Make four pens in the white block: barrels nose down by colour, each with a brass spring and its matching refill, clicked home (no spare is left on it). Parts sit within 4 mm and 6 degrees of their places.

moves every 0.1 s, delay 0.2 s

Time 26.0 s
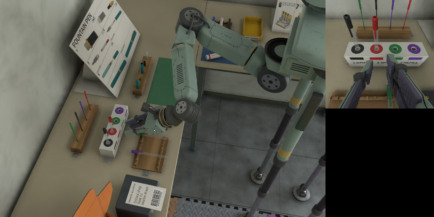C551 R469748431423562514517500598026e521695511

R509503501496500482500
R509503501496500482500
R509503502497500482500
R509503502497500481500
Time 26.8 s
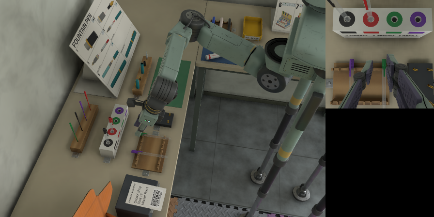C551 R477751432468595505517500598026e522701515

R509502501497500482500
R509502501496500482500
R509502502496500482500e498503497
R508502502497500484500e498495495
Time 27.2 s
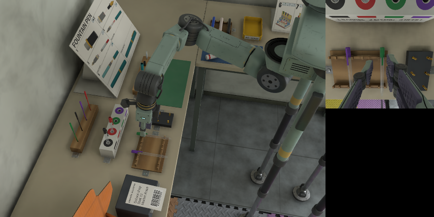C551 R481752433494600501517500598026e520704514

R506501501498500488500e498495495
R504501500499500493500
hold
R500500500500500499500
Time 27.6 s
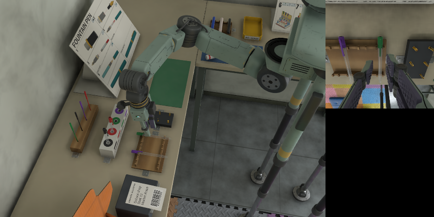C551 R484752433517598497517500598026e520704512

hold
hold
R503509500
R505518499
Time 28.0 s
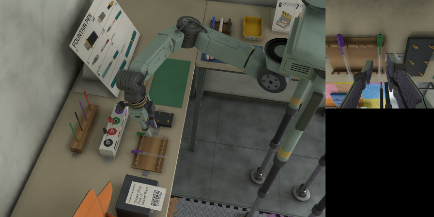C551 R485752433521598496517500598026e519705512

R504521499
R501518500
R501511500
hold
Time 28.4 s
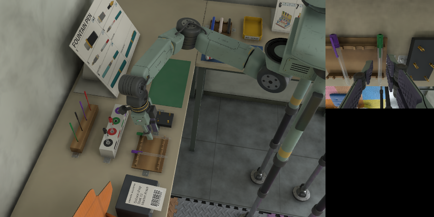C551 R486758433520598496517500598026e519708513

hold
R499499500500500500474
hold
R500500500
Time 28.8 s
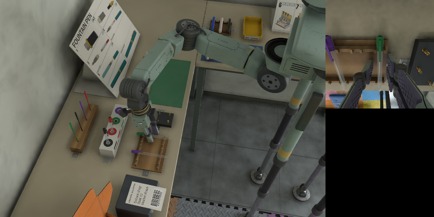C551 R486761433521598496517500598026e519709513

hold
hold
hold
hold
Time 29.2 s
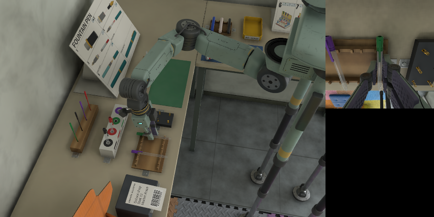C551 R486761433521598496517500598009e519709513

hold
R500491500500500502500
R499482501501500505500
R496474502503501510500
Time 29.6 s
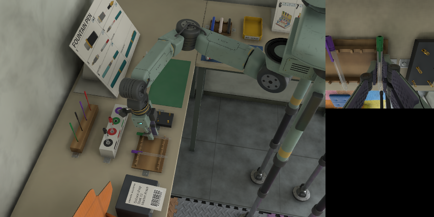C551 R486761433521598496517500598008e519709513

R493471502504501515500
R492474503504501517500
R490479504504501518500
R489484504504501517500
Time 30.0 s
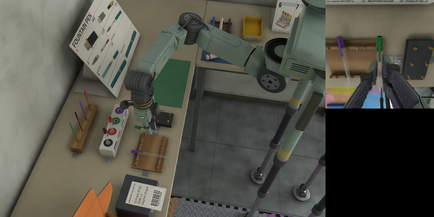C551 R485751434507600499518499598008e521701514

R489485504505501517500e506486503
R489485504505501518500e507486504
R488486504504501518500
R488487505504501518500
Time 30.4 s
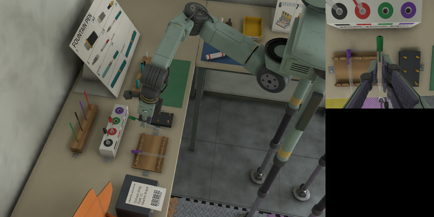C551 R480743435480598506520498598008e525692516

R488489505505501517500
R488491504505501517500
R487491504504501517500e501498501
R487491505504501518500e498508502
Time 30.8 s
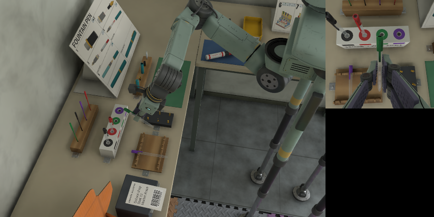C551 R475738437455588512522498598008e528686517

R487493505504501518500e499504501
R486494505505501518500e500497498
R486494505505501518500
R486496505504501517500
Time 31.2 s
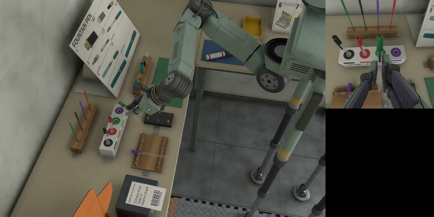C551 R469734439434573518524498597008e528686517

R486497505504501517500
R485499505505501518500
R485500505505501518500
R487502504504500516500
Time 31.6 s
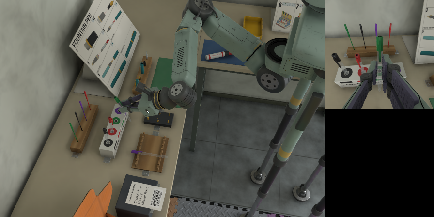C551 R463732441417552523526499597008e528684515

R489503503504500515500
R492503502503501511500
R495503502502501508500
R498502501
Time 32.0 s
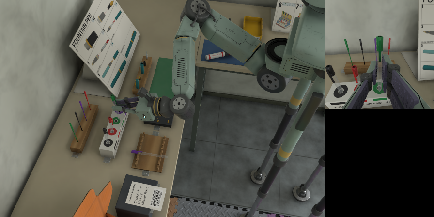C551 R457732443408528526527500596008e525685512

hold
hold
R500505500
R500511500500500499500
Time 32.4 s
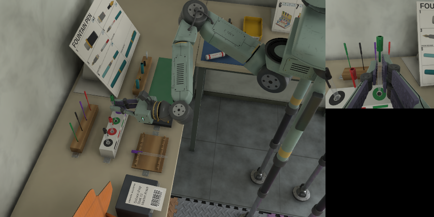C551 R456733443406521527528500596008e524687510

R500516500
R500517500
R500521500e495508497
R500524500
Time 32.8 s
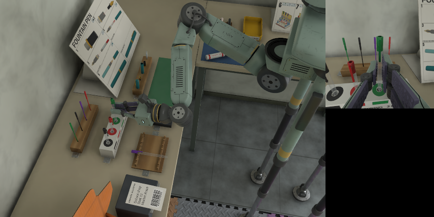C551 R456738443406522527528500596008e523689510

R500520500
R500513500
R500506500
hold
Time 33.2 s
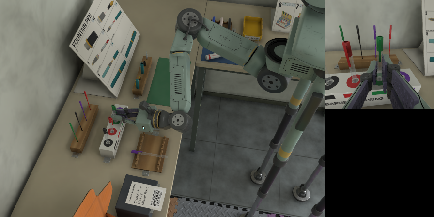C551 R456747443406522527528500596008e520694508

hold
R500500500500500500518
hold
hold
hold
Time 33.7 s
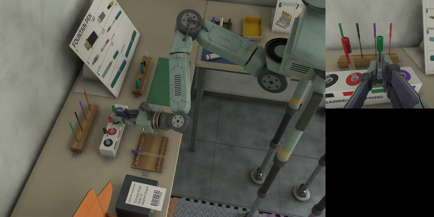C551 R456748443406522527528500596009e520695508

hold
hold
R505499498
R513498496500500499500
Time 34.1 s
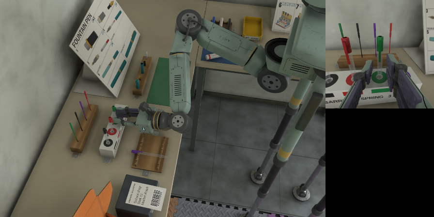C551 R456748443406522527528500596026e520695508

R520497491499499495500
R526497487497499490500
R523499486496500486500
R514501487496500483500e502496503
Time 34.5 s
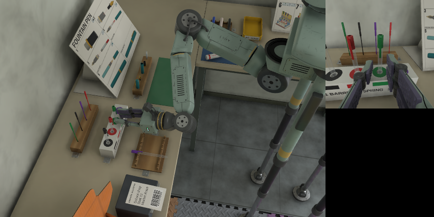C551 R461747441407525526527499596026e520694508

R507503488496499482500
R506503488495499482500
R506504488495499481500
R506504489496499482500
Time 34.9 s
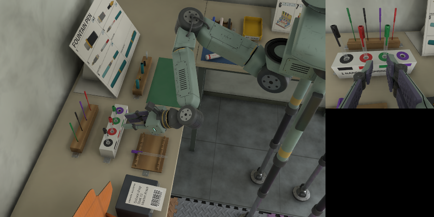C551 R468747436415547523526498597026e520693508

R506503489495499482500
R506503489495499482500
R506503489495499482500
R506503489496499482500
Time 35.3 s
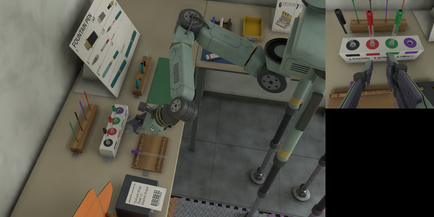C551 R471749431431570518524498597026e520696509

R506503489496499482500
R506502489495499482500
R506502489495499482500
R507503489496499482500
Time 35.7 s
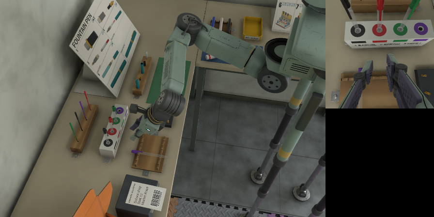C551 R473750426453587513522498597026e518699507

R507503488496499482500
R506502489495499483500
R507502489495499482500
R507502489496499482500e495502487
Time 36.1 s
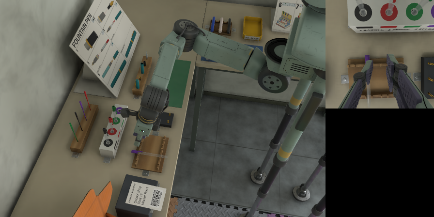C551 R476751421478597506520498598026e516703503

R507502489496499483500e496496487
R506501489496499484500
R505502491496499487500
R503502494497500490500e497503492
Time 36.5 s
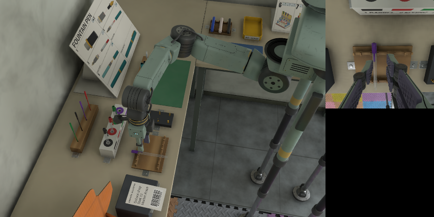C551 R480752416505600500518499598026e514705498

R502501498499500495500e499497496
R501500499500500498500
hold
hold
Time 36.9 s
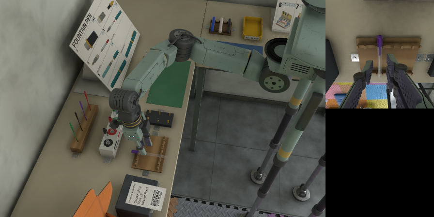C551 R481752414520598496517500598026e512706494

hold
R502508500
R505517500
R504521500
